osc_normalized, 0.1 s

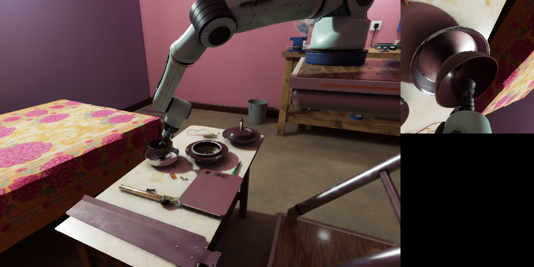R 860 90 83, 51 -1 -86, 71 57 42, 40. Camera 320 824 525, 40 -82 -40, -91 -42 -3

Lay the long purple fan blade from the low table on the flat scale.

[-0.074, 0.051, 0.089, 0.028, 0.012, 0.015, -1.00]
